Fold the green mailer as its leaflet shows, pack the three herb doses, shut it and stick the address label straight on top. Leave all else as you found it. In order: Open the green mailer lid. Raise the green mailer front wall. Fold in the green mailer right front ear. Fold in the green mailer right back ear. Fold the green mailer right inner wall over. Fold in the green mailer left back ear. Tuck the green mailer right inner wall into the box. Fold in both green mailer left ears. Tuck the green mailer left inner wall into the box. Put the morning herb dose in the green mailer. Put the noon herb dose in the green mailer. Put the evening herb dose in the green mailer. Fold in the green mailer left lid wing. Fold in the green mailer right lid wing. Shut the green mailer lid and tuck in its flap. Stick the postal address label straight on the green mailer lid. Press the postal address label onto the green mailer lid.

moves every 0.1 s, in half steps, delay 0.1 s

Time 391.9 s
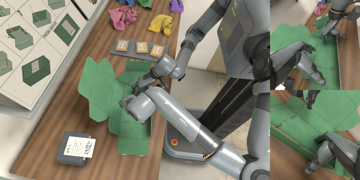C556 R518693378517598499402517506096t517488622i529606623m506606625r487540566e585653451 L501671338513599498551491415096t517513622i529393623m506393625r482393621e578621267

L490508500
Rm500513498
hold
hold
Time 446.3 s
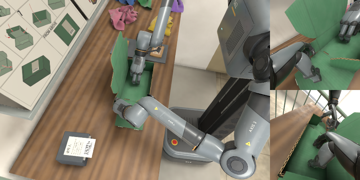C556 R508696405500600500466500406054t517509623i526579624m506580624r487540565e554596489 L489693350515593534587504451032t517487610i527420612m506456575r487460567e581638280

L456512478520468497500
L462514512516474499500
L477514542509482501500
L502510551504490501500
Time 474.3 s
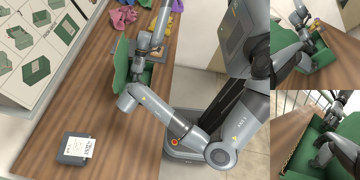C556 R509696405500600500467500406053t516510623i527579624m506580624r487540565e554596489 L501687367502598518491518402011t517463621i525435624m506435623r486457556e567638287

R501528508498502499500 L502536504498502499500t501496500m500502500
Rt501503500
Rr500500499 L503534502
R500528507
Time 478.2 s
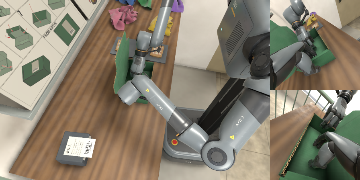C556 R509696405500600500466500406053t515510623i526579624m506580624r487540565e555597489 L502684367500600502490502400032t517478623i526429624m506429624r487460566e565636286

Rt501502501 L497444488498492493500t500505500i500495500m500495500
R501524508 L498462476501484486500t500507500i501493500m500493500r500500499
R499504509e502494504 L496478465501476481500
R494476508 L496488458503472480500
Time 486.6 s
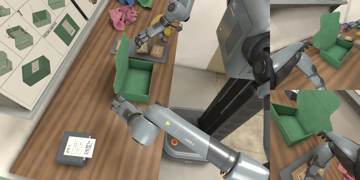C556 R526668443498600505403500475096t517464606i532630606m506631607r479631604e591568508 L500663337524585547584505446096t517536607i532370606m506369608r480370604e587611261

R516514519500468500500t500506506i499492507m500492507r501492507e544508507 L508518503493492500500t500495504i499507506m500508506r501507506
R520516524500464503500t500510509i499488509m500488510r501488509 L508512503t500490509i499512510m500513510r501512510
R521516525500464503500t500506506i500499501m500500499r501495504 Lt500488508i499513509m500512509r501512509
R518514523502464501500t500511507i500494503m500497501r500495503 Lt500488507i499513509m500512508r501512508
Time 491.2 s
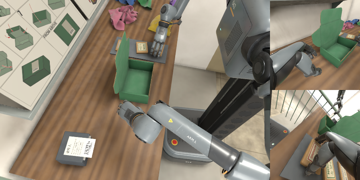C556 R540689460489599501470498405096t516485621i529606623m506605625r482604621e598576510 L501665337523586545586503449047t517485624i526421625m506422624r485421621e587610260

R459432468501494498500
R438446450501492498500
R431460435498494499500
R438468425498494499500t502519505
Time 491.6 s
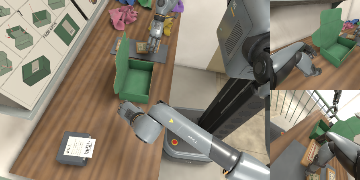C556 R528675449489599501475498403096t516485621i529606623m506605625r482604621e591570509 L501665337523586545586504449047t517485624i526421625m506422624r485421621e587610260

R451480415
R463490404500498500500
R470498399
R471500400
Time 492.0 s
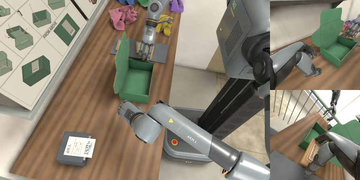C556 R518672428490599501477499403096t517485621i529606623m506605625r482604621e572569502 L501665337523586545586504449047t517485624i526421625m506422624r485421621e588610260

R471500400499498502500
R471500400
R471502400499498502500
R474502407
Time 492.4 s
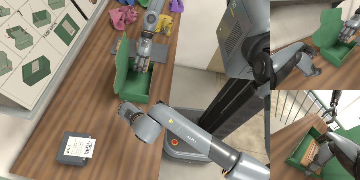C556 R513672409490599501478498403096t517485621i529606623m506605625r482604621e558569492 L501665337523586545586503449047t517485624i526421625m506422624r485421621e587610260

R485500442
hold
hold
hold
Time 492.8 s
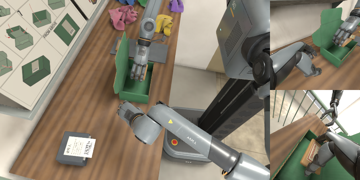C556 R510673398489599501478498402096t517485621i529606623m506605625r482604621e548568482 L501666337523586545586504449047t517485624i526421625m506422624r485421621e588610260

hold
Rt502518505r500496501
R496516499
R492546501
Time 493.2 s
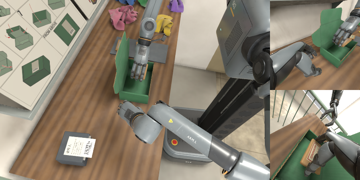C556 R509674399489599500478498402096t517485621i529606623m506605625r482604621e548570483 L501665337523586545586504449047t517485624i526421625m506422624r485421621e587610260

R488566503501498498500
R486572505
R488566503
R494558501
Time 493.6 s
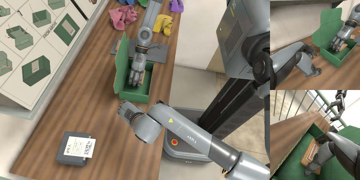C556 R507689399490600501479499402096t518485621i529606623m506605625r482604621e546584481 L501665337523586545586503449047t517485624i526421625m506422624r485421621e587610260

R497546500
R499534502
R500520500t500509503i500495502r500499500
Rt499500500i500501500m500500501r500500501
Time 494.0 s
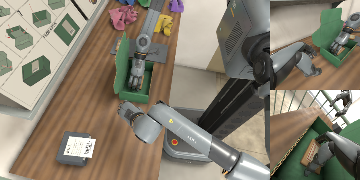C556 R506696399490599501479498402096t518484621i529606623m506605624r482604621e546591481 L501665337523586545586504449047t517485624i526421625m506422624r485421621e588610260

Rt500499500m500502500r500501500
Ri500502499m500502500r500502500
Rt501499500i500503499m500503500r500503499
Rt501498499i500504498m500505499r500503499
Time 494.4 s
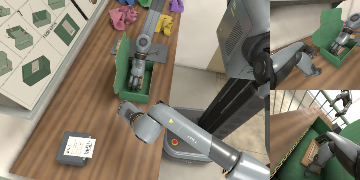C556 R506697399489599500479498402096t517482620i529607623m506605625r482606621e547592481 L501665337523586545586504449047t517485624i526421625m506422624r485421621e587610260

Rt500493495i501509494m500510495r499508496
Rt499494496i501508495m500511494
Rt499499499i501504497m500509495
Ri500500499m500502499
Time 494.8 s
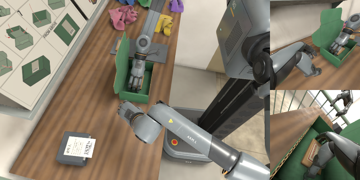C556 R506697399490599500479498402096t517477617i530615618m506615619r481613618e547592481 L501665337523586545586504449047t517485624i526421625m506422624r485421621e587610260

Ri500498501m500499501r500501499
Rt500501500
Rm500499501
hold
hold
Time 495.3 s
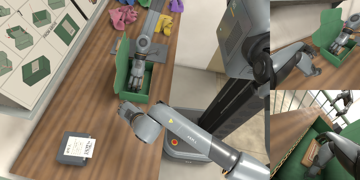C556 R506697399490599501479499402096t517479617i530614619m506616620r481615616e546592481 L501665337523586545586504449047t517485624i526421625m506422624r485421621e588610260

R500462500
R502426501
R506410502
R515412511
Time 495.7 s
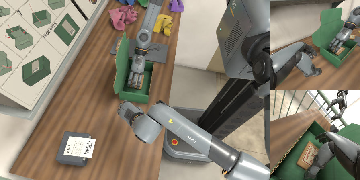C556 R507684400489599501479498402096t517479617i530614619m506615620r481615616e547579482 L501665337523586545586503449047t517485624i526421625m506422624r485421621e587610260

R524426535
R530446561
R532470582
R531490597
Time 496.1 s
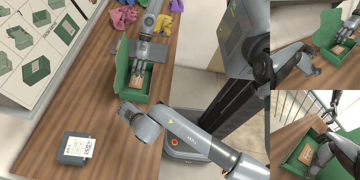C556 R513671412489599501479498402096t517479617i530614619m506615620r481615616e558568492 L501665337523586545586504449047t517485624i526421625m506422624r485421621e588610260

R530498601
R527500602
R527502602
R525502598t500503502i500497502m500497502r500498502
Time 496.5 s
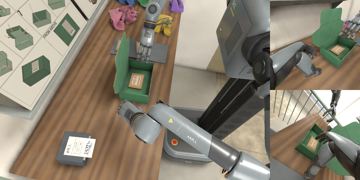C556 R519671434489599500479498402096t517479617i530614619m506615620r481615616e577569504 L501665337523586545586504449047t517485624i526421625m506422624r485421621e587610260

R516504583500508500500t500508505i499495503m500494503r501492505
R505508565501518498500t500505503i499495503m500494503r501495503
R498508543501526498500t500506503i499494503m500494503r501493502
R496506526500532500500t500504502m500495502
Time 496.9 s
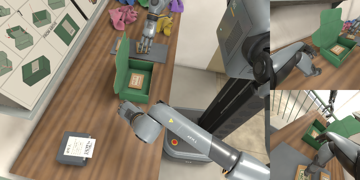C556 R521672448490599501470498405096t517485621i529609622m506609623r482609620e586569507 L501665337523586545586504449047t517485624i526421625m506422624r485421621e587610260

R496506519500536500500t500505502i500498501m500499500
R496506519502536501500t500513503i500494502m500497500
R496506519502536501500t500501500i500499500m500499500
R493506520500536500500t500497499
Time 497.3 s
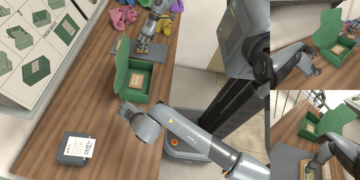C556 R520673453491599505443498418093t517494624i529602625m506605624r482605621e592568508 L501665337523586545586504449047t517485624i526421625m506422624r485421621e588610260

R491506519500536500500
R491506516500536500500i500501500
R491506516500536500500
R490508517500536500500
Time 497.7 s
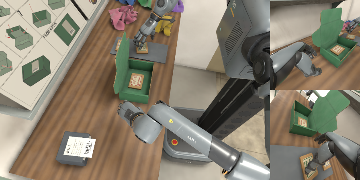C556 R518675457492599507424498435096t517489622i529605624m506605624r482605621e592567508 L501665337523586545586504449047t517485624i526421625m506422624r485421621e587610260

R490508517502536501500e503506502
R491508519502536501500e505510504
R493508520500536500500e505514504
R490506517500536500500e502516504
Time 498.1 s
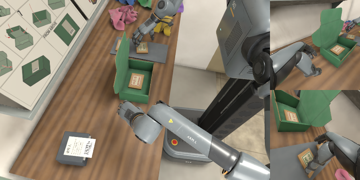C556 R516677462495599509408499461096t517489622i529605624m506605624r482605621e592569509 L501665337523586545586504449047t517485624i526421625m506422624r485421621e587610260

R491508519502536501500e502520504
R489508519502534501500
R490508517500536500500
R491506516500534500500
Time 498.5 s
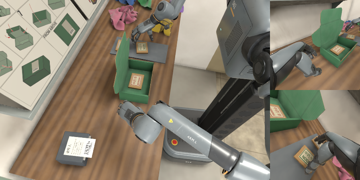C556 R514678465497599510401499485096t517489622i529605624m506605624r482605621e592572509 L501665337523586545586504449047t517485624i526421625m506422624r485421621e587610260

R496504509500520500500
hold
R500500500502500501500
hold
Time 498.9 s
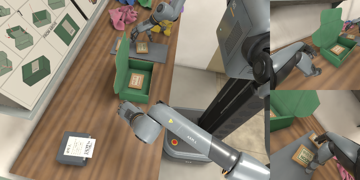C556 R513679467498599511400499498096t517489622i529605624m506605624r482605621e590573509 L501665337523586545586504449047t517485624i526421625m506422624r485421621e587610260

hold
R497534500500498500500
R497568500500496500500
R497570500
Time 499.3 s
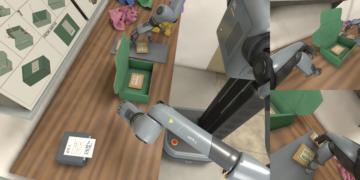C556 R513686467498599511400498496096t517489622i529605624m506605624r482605621e586577508 L501665337523586545586504449047t517485624i526421625m506422624r485421621e588610260

R499556502e472528494
R500538500e481522496
R501522498e490514497
R503510500e496506499
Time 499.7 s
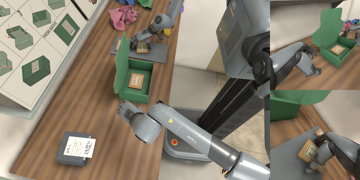C556 R513695467497599511400498496096t517488622i529605624m506605624r482605621e582583507 L501665337523586545586504449047t517485624i526421625m506422624r485421621e587610260

hold
Rt500501500
Ri500499500
Rt500505502i500497501m500496501r500496500
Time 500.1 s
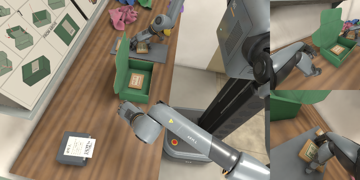C556 R513695467497599511400498496096t517489622i529605624m506605624r482605621e582583507 L501665337523586545586504449047t517485624i526421625m506422624r485421621e587610260

R502504501t500510502i499492501m500491501r501491500
Rt500513501i499487500m500487500r501487500
R502502501i499487500r501487500
Rt501483495i499487500m500489500r501489500
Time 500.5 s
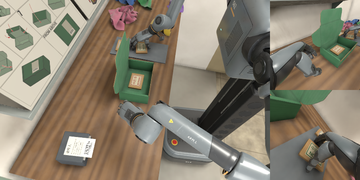C556 R512695467497599511400497496084t516496623i528598624m506596625r483593621e582583507 L501665337523586545586504449047t517485624i526421625m506422624r485421621e587610260

Rt501476491i499491501m500495500r500496500
Rt501499499i499487500m500490500r500496500
Rt500518504i499484500m500490499
Rt500522506i499483500
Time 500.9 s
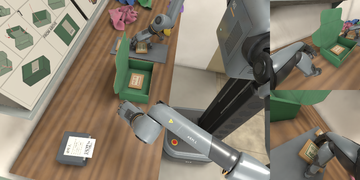C556 R512695467497599511400497496085t517485621i527589624m506585625r484586621e582583507 L501665337523586545586504449047t517485624i526421625m506422624r485421621e588610260

Rt500513503
Rt500513503i498481498m500488499r501488500
R506502502m500487499r501485500
R504486501t501514503
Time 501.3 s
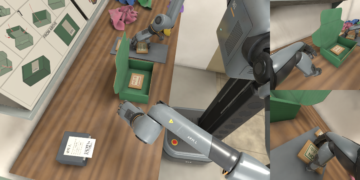C556 R512695467497599511400497496071t516491623i526579625m506578625r485577621e582582507 L501665337523586545586504449047t517485624i526421625m506422624r485421621e588610260

R504464498i499488499m500493499r500499500
R505438489501502498500t501519504r500499500
R513424475501506498500
R528432448500510500500
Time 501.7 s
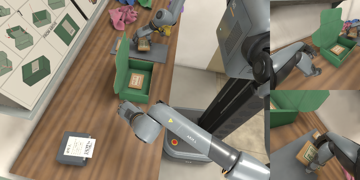C556 R514685466498599511400499497071t517490623i526578625m506577625r485575621e585578508 L501665337523586545586503449047t517485624i526421625m506422624r485421621e587610260

R540448425498514499500
R535460411500518497500e464500491
R522468405501516498500e430510477
R501482400501510498500e409520466
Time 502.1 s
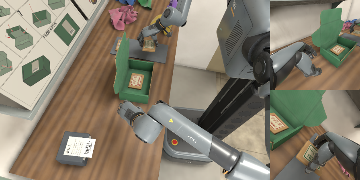C556 R521674449500599510400499509071t517490623i526578625m506577625r485575622e585574508 L501665337523586545586504449047t517485624i526421625m506422624r485421621e587610260

R485494395501506498500e394528452
R475500395500504500500
R471502397500504500500
R471502400500504500500e410532422
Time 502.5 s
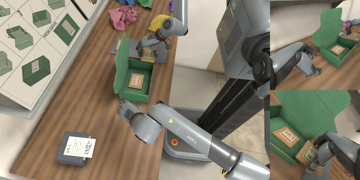C556 R517672426501599511401499514071t517490623i526578625m506577625r485575622e563580498 L501665337523586545586503449047t517485624i526421625m506422624r485421621e587610260

R471502397500504500500t500520504e420526417
R471502397500504500500e430528412
R472502406500504500500e446526418
R484500444
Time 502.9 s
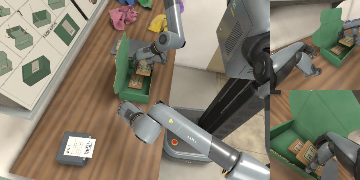C556 R511673404502599511401500517071t517490623i526578625m506577625r485575622e545587480 L501665337523586545586504449047t517485624i526421625m506422624r485421621e587610260

R496498482
R500498500497500500500
hold
R500506503499500502500
